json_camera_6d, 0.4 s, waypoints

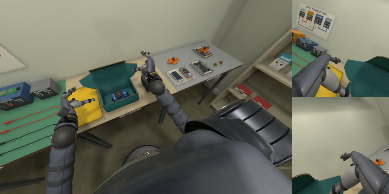R -45 -208 572, -73 -35 59, 48 -88 8, 96, tips 15 -12 123, 23 105 124, 6 106 125, -10 40 66, -21 39 60. L -330 -12 509, 28 -51 81, 89 45 -2, 96, tips 15 12 123, 24 -102 125, 6 -106 125, -10 -40 66, -21 -40 59. Base. Camera 568, 0 -56 -83
{"right": {"position": [-0.045, -0.208, 0.572], "rotation": [-0.484, -0.338, -0.807, 0.476, -0.876, 0.081], "gripper": 0.096, "thumb": [0.015, -0.012, 0.123], "index": [0.023, 0.105, 0.124], "middle": [0.006, 0.106, 0.125], "ring": [-0.010, 0.040, 0.066], "little": [-0.021, 0.039, 0.060]}, "left": {"position": [-0.330, -0.012, 0.509], "rotation": [0.356, -0.733, -0.580, 0.892, 0.451, -0.023], "gripper": 0.096, "thumb": [0.015, 0.012, 0.123], "index": [0.024, -0.102, 0.125], "middle": [0.006, -0.106, 0.125], "ring": [-0.010, -0.040, 0.066], "little": [-0.021, -0.040, 0.059]}, "base": [0.000, 0.000, 0.000]}

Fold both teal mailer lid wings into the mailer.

{"right": {"position": [-0.065, -0.184, 0.604], "rotation": [-0.193, -0.589, -0.784, 0.506, -0.745, 0.435], "gripper": 0.096, "thumb": [0.015, -0.012, 0.123], "index": [0.023, 0.105, 0.124], "middle": [0.005, 0.106, 0.125], "ring": [-0.010, 0.040, 0.067], "little": [-0.021, 0.039, 0.061]}, "left": {"position": [-0.332, -0.064, 0.538], "rotation": [0.047, -0.699, -0.713, 0.983, 0.157, -0.090], "gripper": 0.096, "thumb": [0.015, 0.012, 0.123], "index": [0.024, -0.106, 0.124], "middle": [0.006, -0.106, 0.125], "ring": [-0.010, -0.040, 0.066], "little": [-0.021, -0.040, 0.059]}, "base": [0.000, 0.000, 0.000]}
